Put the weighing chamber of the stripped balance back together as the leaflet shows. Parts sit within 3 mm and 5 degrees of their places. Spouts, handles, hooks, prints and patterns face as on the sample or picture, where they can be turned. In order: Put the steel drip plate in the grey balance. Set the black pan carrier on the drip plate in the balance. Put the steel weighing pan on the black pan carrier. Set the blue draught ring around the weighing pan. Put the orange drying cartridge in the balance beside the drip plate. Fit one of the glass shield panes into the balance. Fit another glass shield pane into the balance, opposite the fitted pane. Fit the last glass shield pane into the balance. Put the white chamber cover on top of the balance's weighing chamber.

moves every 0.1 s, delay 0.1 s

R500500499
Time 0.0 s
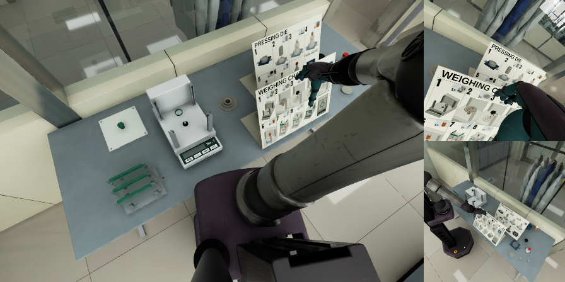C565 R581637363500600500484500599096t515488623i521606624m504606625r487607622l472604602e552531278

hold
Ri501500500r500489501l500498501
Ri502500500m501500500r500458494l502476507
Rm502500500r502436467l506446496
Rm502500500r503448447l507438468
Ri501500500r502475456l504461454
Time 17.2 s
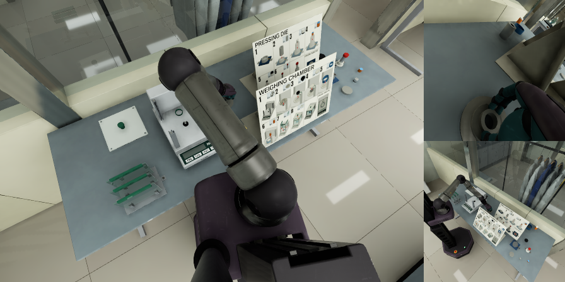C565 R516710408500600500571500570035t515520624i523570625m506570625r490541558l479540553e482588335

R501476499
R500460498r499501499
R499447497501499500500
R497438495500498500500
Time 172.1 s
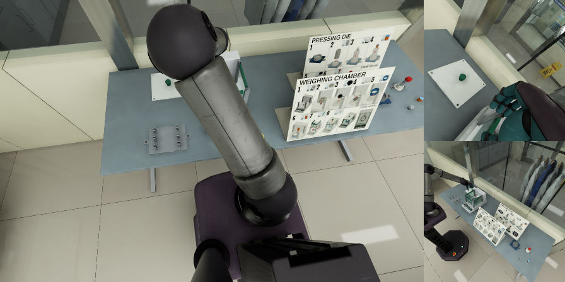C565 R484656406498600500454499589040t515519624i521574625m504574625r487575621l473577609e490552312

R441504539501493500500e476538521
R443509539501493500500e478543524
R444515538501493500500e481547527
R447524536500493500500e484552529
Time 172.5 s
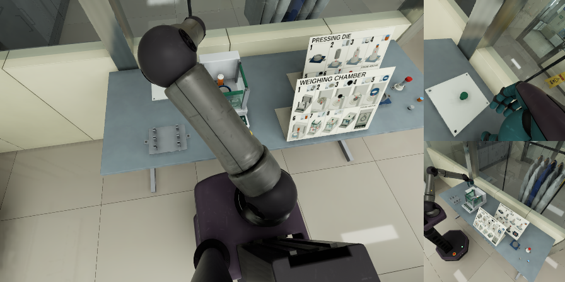C565 R465657419499600500447500585040t515519624i521574625m504574625r487575621l473577609e482564318

R450533534500493500500
R455543529500493500500
R462552525501494500500
R471559519501495500500
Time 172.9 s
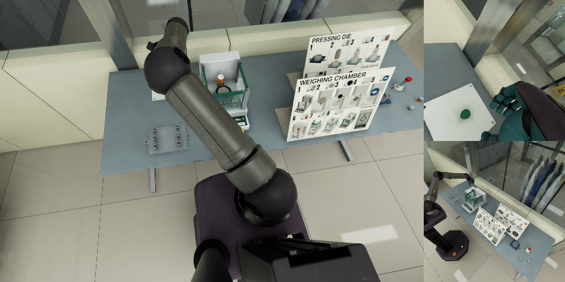C565 R449668430500600499440501580040t515519624i521574625m504574625r487575621l473577609e478581327

R479563515501496500500
R486564510e504558520
R492560506e504553516
R496550502e504542510
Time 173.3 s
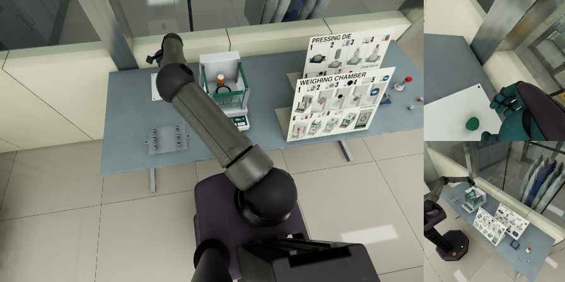C565 R442688435501600500437501577040t515519624i521574625m504574625r487575621l473577609e478600335

R499536500e504530508
R501521499e503518505
R501510499e501511502
hold
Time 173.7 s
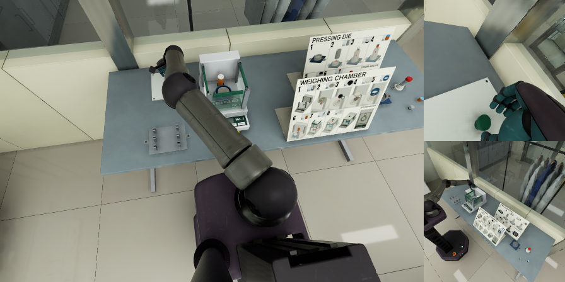C565 R441700435500600500437500577040t515519624i521574625m504574625r487575621l473577609e479610338

hold
hold
hold
R502507500
R502515500
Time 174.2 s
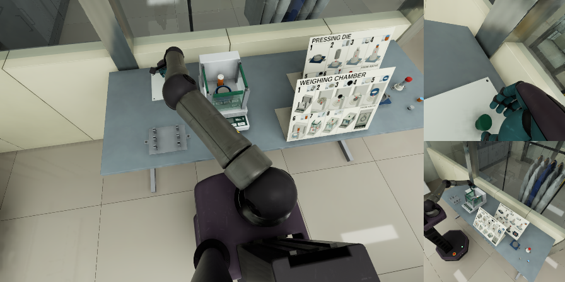C565 R441701436500600500437500577040t515519624i521574625m504574625r487575621l473577609e479612338

R502519500
R502517500500500501500
R502511499
hold
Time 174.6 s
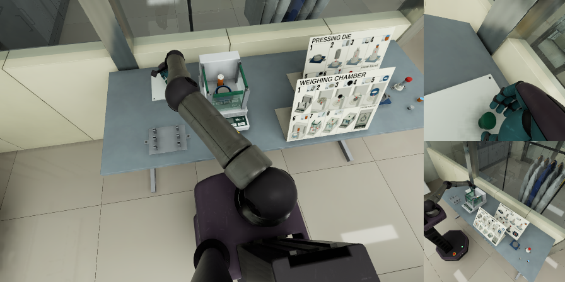C565 R441706436500600500437500577040t515519624i521574625m504574625r487575621l473577609e480616339

hold
hold
hold
Rt500505500i500495500m500495500r500495500l500494500
hold
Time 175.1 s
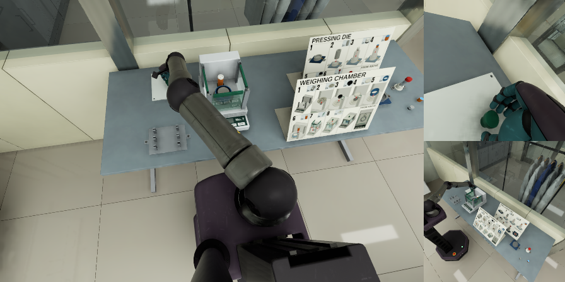C565 R441707436500600500437500577040t515519624i521574625m504574625r487575621l473577609e481617339

Rt500505500r500495500
Rt500504500i500495500m500495500r500495500l500495500
Rt500504500r500495500l500495500
Ri500495500m500496500r500495500l500495500
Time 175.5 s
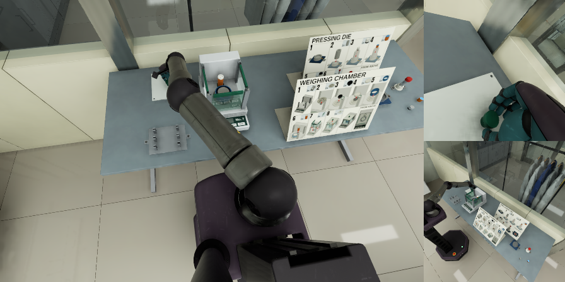C565 R441707436500600500437500577029t515525624i521569625m504569625r487569621l473571609e481617339

Rt500504500i500501500m500495500r500495500l500495500
Rt500499500r500495500l500495500
Rt500501500i500499500m499500500
Rt500509498i499493499m500499499
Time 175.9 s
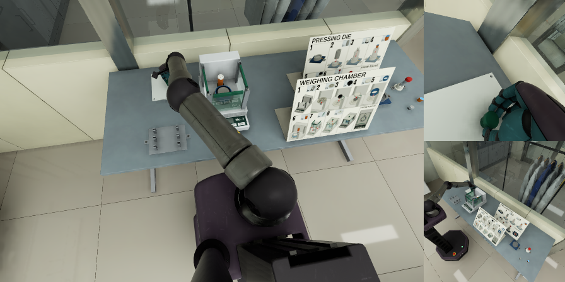C565 R441707436500600500437500577025t515526625i521568625m504565626r487562621l472564609e481617339

Rt501517496i499490498m500497499
Rt501515496i500492498m500497499
Rt501515496i500491498m500496499
Rm500496498
hold
R501499499i499490497
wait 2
